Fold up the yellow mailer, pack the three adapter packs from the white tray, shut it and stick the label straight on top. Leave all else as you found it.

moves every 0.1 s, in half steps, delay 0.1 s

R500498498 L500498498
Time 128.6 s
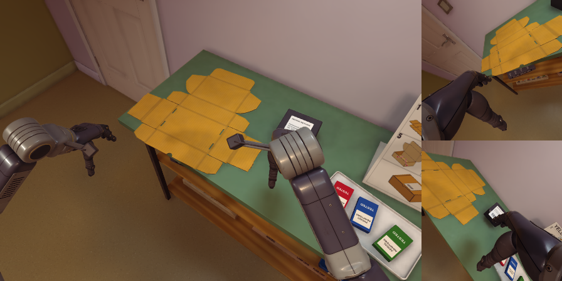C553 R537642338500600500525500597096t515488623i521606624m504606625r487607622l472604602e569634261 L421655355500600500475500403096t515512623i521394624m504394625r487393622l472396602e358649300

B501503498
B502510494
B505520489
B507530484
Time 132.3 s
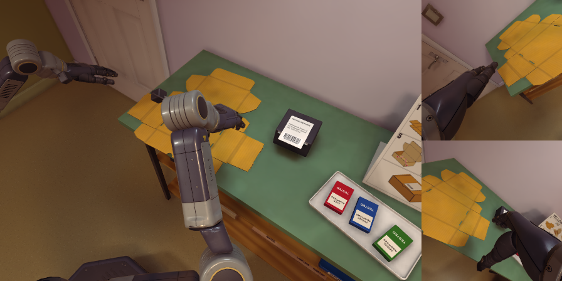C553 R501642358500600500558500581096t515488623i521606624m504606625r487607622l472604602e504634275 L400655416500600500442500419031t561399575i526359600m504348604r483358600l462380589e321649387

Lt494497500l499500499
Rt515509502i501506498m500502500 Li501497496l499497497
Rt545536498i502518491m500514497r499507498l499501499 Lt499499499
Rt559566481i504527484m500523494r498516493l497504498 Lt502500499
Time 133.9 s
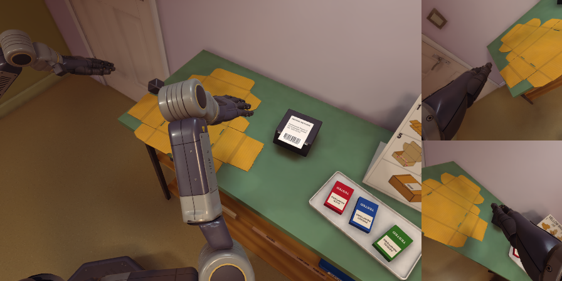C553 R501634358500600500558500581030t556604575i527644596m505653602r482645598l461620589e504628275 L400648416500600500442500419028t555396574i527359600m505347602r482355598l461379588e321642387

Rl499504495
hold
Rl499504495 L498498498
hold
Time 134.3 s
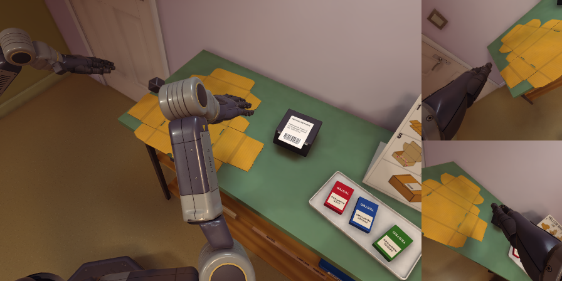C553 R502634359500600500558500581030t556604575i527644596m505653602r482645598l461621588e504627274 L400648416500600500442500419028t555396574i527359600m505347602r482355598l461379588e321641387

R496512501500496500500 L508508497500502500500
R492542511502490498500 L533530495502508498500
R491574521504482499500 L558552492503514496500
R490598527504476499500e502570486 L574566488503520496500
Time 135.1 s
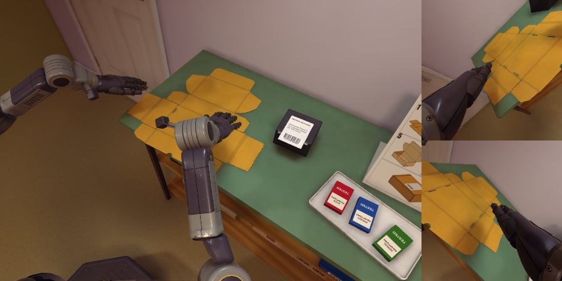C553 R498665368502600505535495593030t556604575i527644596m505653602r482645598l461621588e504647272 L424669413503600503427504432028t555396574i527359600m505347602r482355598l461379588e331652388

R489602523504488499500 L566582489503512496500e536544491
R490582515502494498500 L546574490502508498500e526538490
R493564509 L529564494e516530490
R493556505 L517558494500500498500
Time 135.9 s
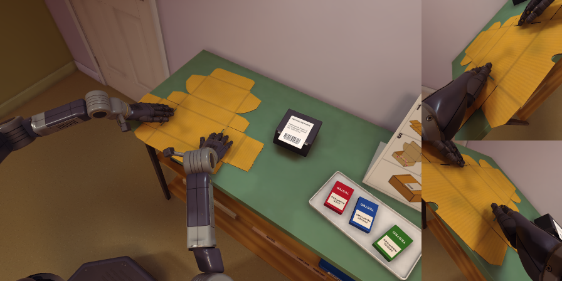C553 R495698374502600507527493596030t556604575i527644596m504654601r482645598l461621588e498667270 L440698411506600504421507439029t555396574i527359600m505346601r482355598l461380588e340667384

Lm500502502
Rm500498503 Lm500503503
R500504500 Li501499498m500503504r500500499
R495504493m500497504 L495508495i501499497
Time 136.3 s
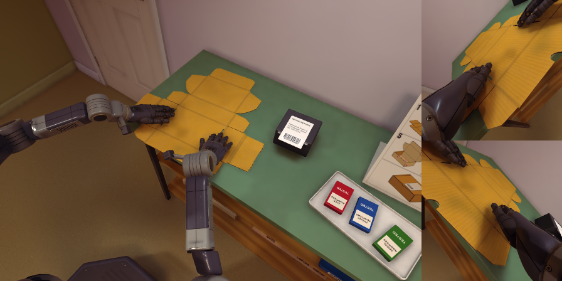C553 R495699374503600508527491596031t556604575i527644596m504656599r482645597l461621588e497668269 L440698411507600506422509438030t555396574i526357598m504345599r482355597l461380588e340669382

R484508482496502501500i500500501m500496505e501502490 L488510486497502504500i501499497r501500500
R474510468496504501500r500499500e498508484 L477510477497504504500i501499497m500504505r500500501
R464508456496506501500m501494507r500499500e495514475 L470508467495506505500i501500498
R458506452495506503500i500499501m501493508r500498502e496516473 L465506463495508505500i501500498r500502502
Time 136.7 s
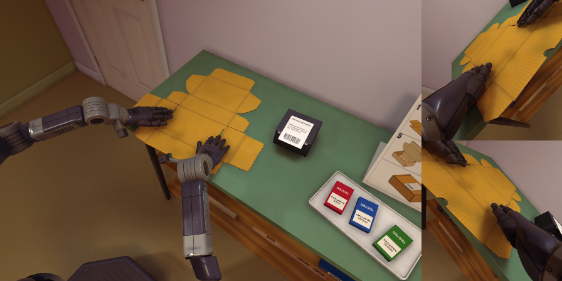C553 R492699370503600509529491595033t556604575i527645595m504657597r482646596l461621588e497670266 L437699408508599506421510440032t555396574i527356596m504343598r482354596l461380588e337670381

R455506447495506503500i500498502m501492509e494516473 L463508460497508506500i501500497m501506507
R455506447494508501500r500500501 L463508460497508506500i501499496
R457506449493508503500m501492509r501498502 L465506461495508505500m502507508e471502490
R460508452493506503500m500492509r501499501 L469506465495506505500i500501500m502509510r500502502e473500492
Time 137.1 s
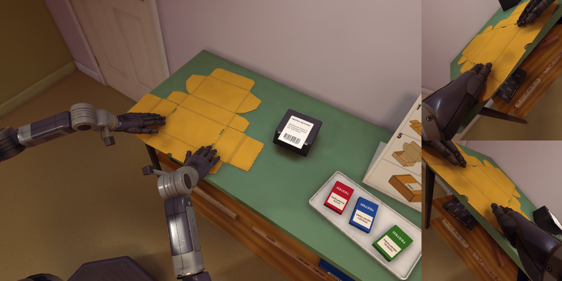C553 R482699360504599509534490593031t556604575i526643597m504655599r482646597l461621588e495674259 L430699401508599506417510444032t555396574i527356594m503343597r482354596l461379588e330673378

R465508459493504503500i501500499m500491509 L472506470495506505500i500499501r500502503
R476508470493504503500m500491509r500499501 L479506477m502510511r500502503
R488508484i501500498m501491510 L488508488i499501503m502511511
R495508491i501500498r499500500 Lm502511512
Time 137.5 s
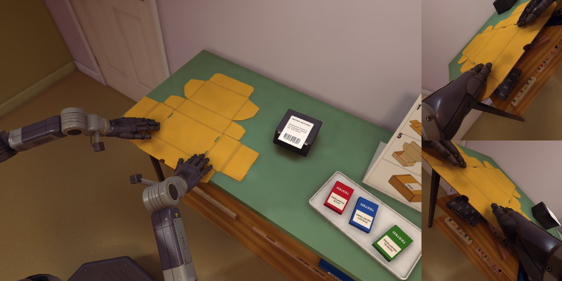C553 R477699353504599510538489592030t556604575i526643598m504654600r483644598l461621588e492678255 L426699396508599505416510447032t555396574i527355594m504344599r482354597l461379588e324674376

Ri501501497 Lm501511512
Ri501502496 Li500501501
R492508489i501503495m500490510 L489508490m501512513
R479508475493502503500i502503494 L480508481495502505500m501513513
R465508461493504503500i502504493m500490511r501500500l500499501 L470508469495506505500
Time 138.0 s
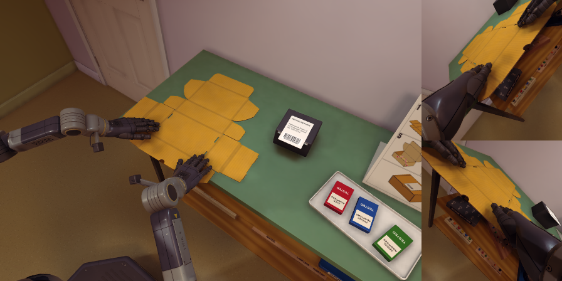C553 R476699353504599510538490592031t556604575i527643597m504655600r482645597l460621588e492678254 L426699395509599506416510447031t555396574i527356596m504345599r482355597l460379588e324674375

R454508451493506503500i501503494m500489511r501500501l500502497e492510489 L461508462495506507500m501513513r501502501
R452508451493506503500i499502497m501489512e493508491 L459510460495506507500
R458508456493506503500i499501499 L463510464495506507500m501513513
R471508465m501488512r500499500 L471510474r500502501
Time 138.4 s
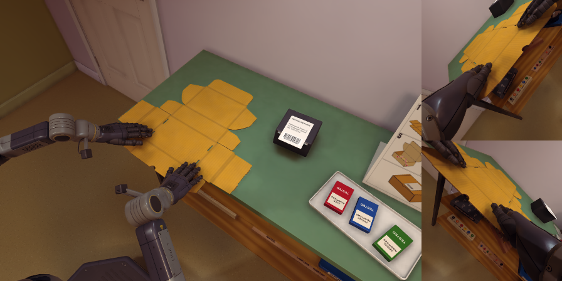C553 R467699343504599510542489590031t556604575i527645596m504655600r483645597l461620588e489682250 L418699388509599506413511451030t555396574i527356597m504346601r483356598l460379588e316677369

R484508482m501489512r500500499 L484510486495502507500r500502502l500501500
Rm501489512 Lm501514513
Rm501488512r499500500l499502497 Lr500500501l500498497
Rm501489511r500500501 Lr500501501l499496495
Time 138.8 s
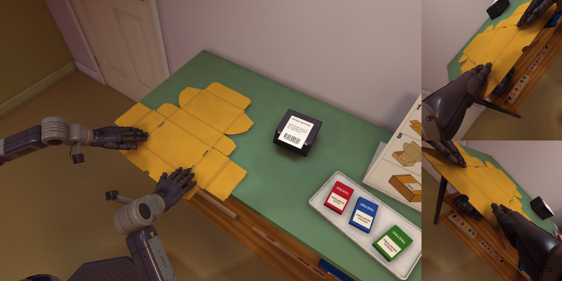C553 R464699340504599510542490590032t556604575i527646594m504655600r483645597l461621588e488682250 L416699386509599505413511452030t555396574i527356597m504346601r483357598l461381590e315678368

R499508494 L495510493m502514514r500501502
R503508492493496503500m501488511 L494510487495496507500e505492509
R503502490m501487512 L492506483
R501492492m501487512r500500499 L494496487495498507500m502515514r500499500
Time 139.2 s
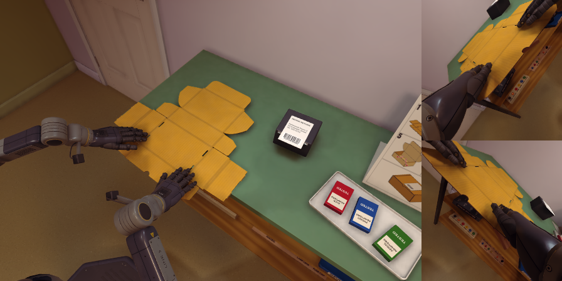C553 R464699340504599510541490590032t556604575i527646594m504654601r483645597l461620588e488682249 L416699385510599505414511451030t555396574i527356597m504346601r482356599l461380589e315678368

R501474494494498501500m500488511 L495476495
R503446496m498494506r500500499 L496448497r500499498
R500430498m499504497e532460545 L498432498m499505505r500499498
R498438498m499510491r500500501e527462540 L498438498m499494495r500499499
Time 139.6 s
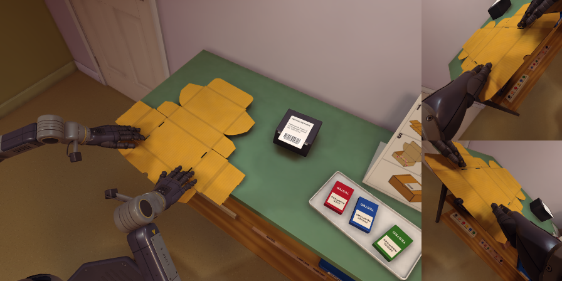C553 R465691339503600507540492591026t556604575i527646594m505642613r483645597l461620588e493677255 L415691383507600504414508450023t555396574i527356597m506360614r482356598l461380589e318672374

R498458498m500509491e516474527 L498458498m499491492
R498480498m500506494 L498480498m499491492
Lm499493492
Rr500500499
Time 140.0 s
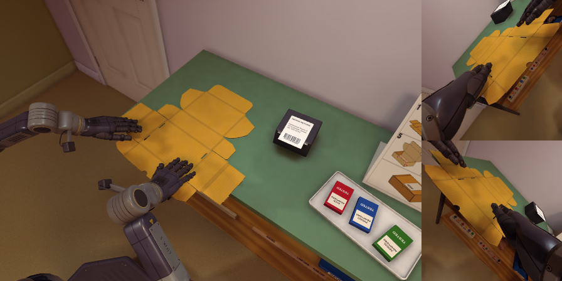C553 R465683339503600507540493591031t556604575i527646594m505653603r483645598l461620588e495673258 L415683383506600503414507450028t555396574i527356597m505350606r482355597l460380588e319668377

hold
R513508506r500500499 L507508509
R541526522500498500500 L522528531500496500500m500499500
R556542530500496500500 L533544541500494500500
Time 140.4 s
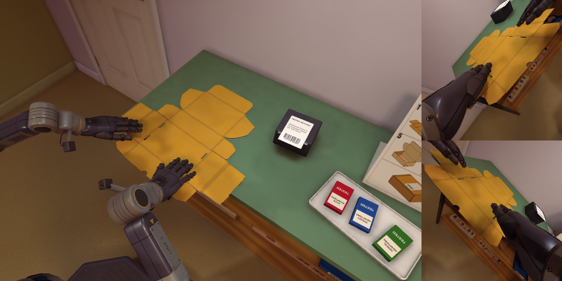C553 R467685340503600507540493592031t556604575i527646594m505653602r483645597l461621588e495674256 L417685385506600503414507450030t555396574i527356597m504347602r482355597l460380588e320670377

R551550527500496500500 L529550536e517514496
R535552521 L519550525502498500500e507516493
R517550510502498500500 L508548513e500520486
R503538505 L503538505e498518486
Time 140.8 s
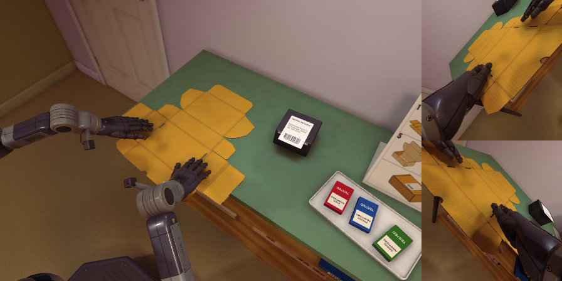C553 R476694346503600506538493592031t556604575i527646594m505653602r483645597l460621588e492678252 L422695392505600503415506447030t555396574i527356597m504346602r482355597l460379588e323672376

R500518500 L500518500m500499499
Rm500498503 Lm500501501r500503503
Rm500497504r500499502 Lm500502502r500503503
Rm500497504 Lm500503503r500502502
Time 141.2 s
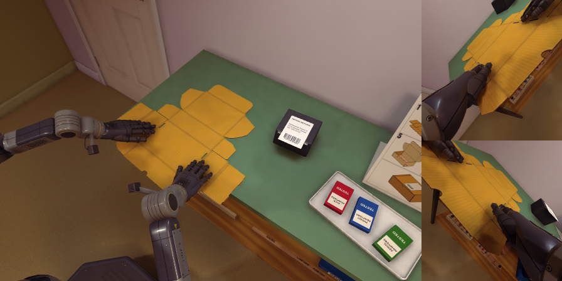C553 R477699346503600508537491593033t556604575i527646594m505657598r483645596l460621588e490680249 L422699393507600505416509447032t555396574i527356596m504343598r482354597l460379588e322675374

R500506498496498501500 L497508495495498503500i500501501m500504504r500500499
R506508499496496501500 L495510489495494503500
R510508501496492501500m499496504 L494510483495490505500m500504504
R512506502495490503500m499496505 L495508481495490505500m500504504r500501501
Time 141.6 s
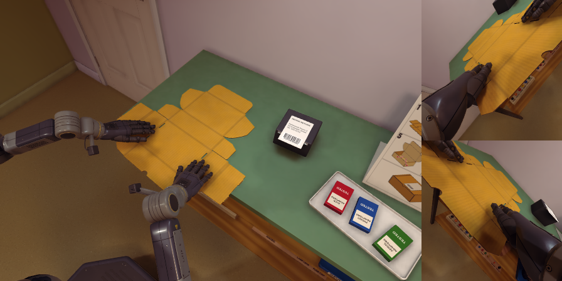C553 R477699347504600509535490593033t556604575i527646594m505657598r483646597l460621588e490680248 L423699392508599505417510446031t555396574i527356596m504344599r482355596l460379588e322676373

R514506502495490503500m499495505 L495508479497490506500m500505504
R512506502493492503500m500493508 L495508479497490506500l500501500
R508506501493494503500r499499501 L494506483495492505500m500504503
R504506501m499493507 L495506489m501506506l500497497
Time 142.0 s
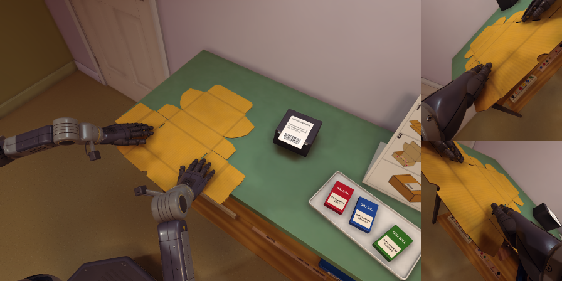C553 R480699347503599509528490595032t556604575i527646594m505656599r483645597l460621588e490679247 L422699389508599506421510439032t555396574i527356596m504344598r482355596l460380589e323677373

Rm499493508r499499501 Li500502502m501509508
R500508498493500503500 Li500502503m501507507r500502502
Rm499493508r500499501 Lm501507508r500502503l500500499
Rm499492508 Li500502503r500501502l500500499
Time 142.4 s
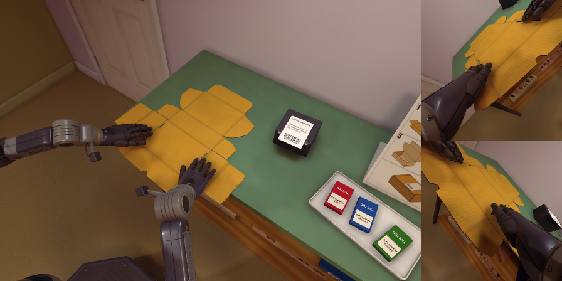C553 R481699348503599510527489596032t556604575i527646594m505655600r482645597l460621588e490679246 L422699388507600506422509438031t555396574i527356596m504345597r482354596l461378586e324678373

Rm499492509 L497508492m500507509l500501500
Rr500499501 L501508480r501502503l499498497
Rm499492509 L500508470i501503503m501508510r501503503l499497496
R500508498m499491509 L495508463i501503503
